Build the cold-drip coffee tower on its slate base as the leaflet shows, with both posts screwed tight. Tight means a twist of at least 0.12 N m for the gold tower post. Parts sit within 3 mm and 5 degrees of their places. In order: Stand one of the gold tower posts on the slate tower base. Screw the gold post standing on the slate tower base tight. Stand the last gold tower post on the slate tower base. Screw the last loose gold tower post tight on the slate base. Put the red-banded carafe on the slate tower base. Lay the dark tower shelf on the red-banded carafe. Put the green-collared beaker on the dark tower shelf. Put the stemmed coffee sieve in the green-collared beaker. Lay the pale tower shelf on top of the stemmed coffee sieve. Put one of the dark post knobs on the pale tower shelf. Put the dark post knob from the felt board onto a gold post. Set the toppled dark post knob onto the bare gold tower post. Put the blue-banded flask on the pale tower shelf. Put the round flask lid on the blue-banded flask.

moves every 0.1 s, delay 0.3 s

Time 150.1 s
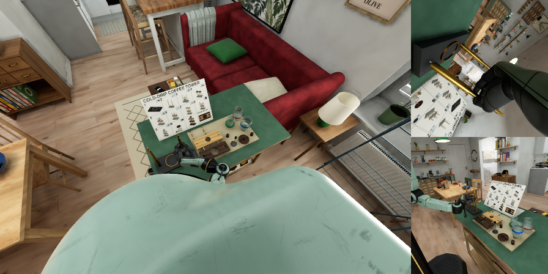C559 R470694352454498589411504454006t519542648i530568650m507568650r487551567e493663239

R500499500
R500498500
R499498499
hold
R500501499
R500502500
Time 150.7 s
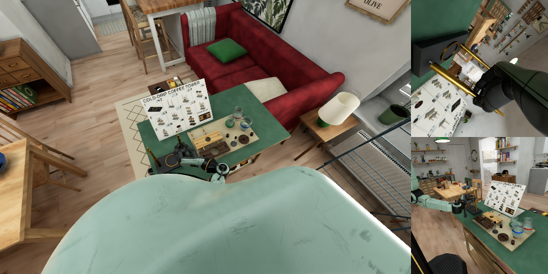C559 R470693352454498589411504454006t519542648i530568650m507568650r487551567e493663239

R500502500
R500503500
R500504500
R500505500
R500500500
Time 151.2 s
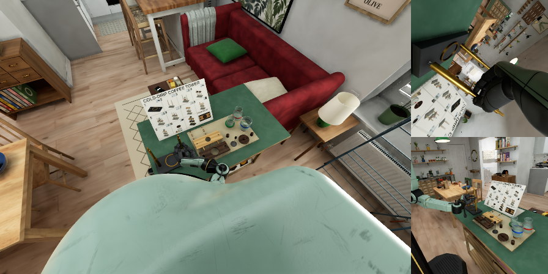C559 R469694352454498589411504454006t519542648i530568650m507568650r487551567e493663239

hold
hold
hold
hold
hold
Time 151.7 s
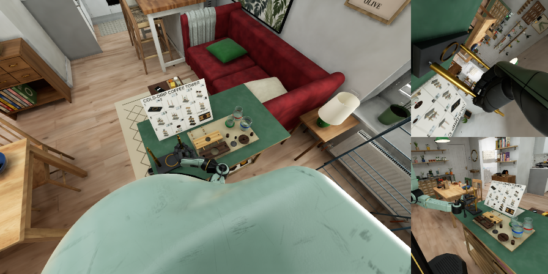C559 R470694352454498589411504454006t519542648i530568650m507568650r487551567e493663239

R499499500
R499498500
R500498501
R500498501
Rt503532486i497482492m500486493
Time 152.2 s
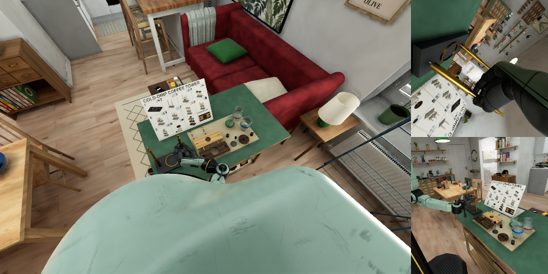C559 R469694352454498589411504454006t519542648i530568650m507568650r487551567e493663239

hold
hold
R500500500
R500501500
hold
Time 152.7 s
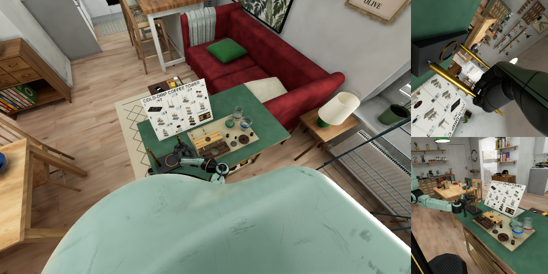C559 R469693352454498589411504454006t519542648i530568650m508568650r487551567e493663239

hold
hold
R498500500
R496500500
R497500500
hold
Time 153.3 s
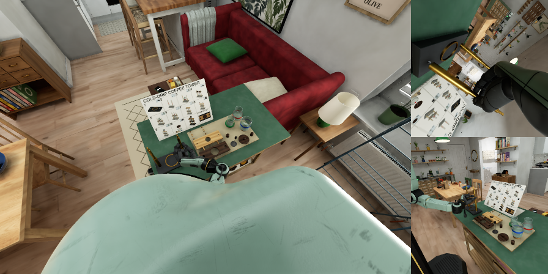C559 R469694352454498589411504454006t519542648i530568650m508568650r487551567e493663239

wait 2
R500501500
R499502500
R499503500
R500503500
R500504500
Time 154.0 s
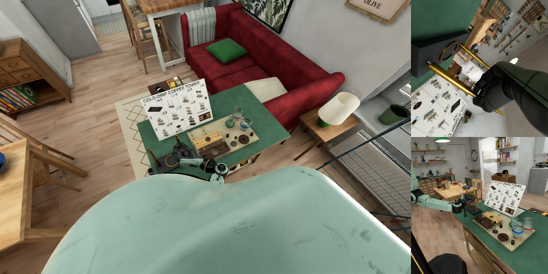C559 R468694352454498589411504454006t519542648i530568650m508568650r487551567e493663239

R500500500
hold
hold
hold
hold
